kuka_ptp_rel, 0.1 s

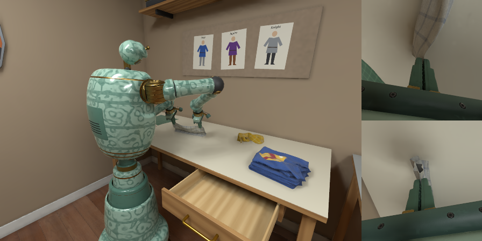R joints 106 38 -126 105 73 -51 172, 543 -178 896, 43 13 -89, -86 -24 -45, 2. L joints 32 -6 -39 103 44 -143 17, 481 39 896, 43 12 -89, -86 -25 -45, 2. Torso joints 331. Base. Camera -503 -886 1320, 72 63 -29, 65 -76 -1

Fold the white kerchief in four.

R: PTP_REL {A1 -6.46, A2 2.72, A3 5.45, A4 1.73, A5 -5.52, A6 -2.50, A7 0.62}
R: GRIP(0.4)
L: PTP_REL {A1 -1.34, A2 1.52, A3 -3.21, A4 0.62, A5 -3.08, A6 2.26, A7 1.71}
L: GRIP(0.1)
SET_torso({t1 1.3})
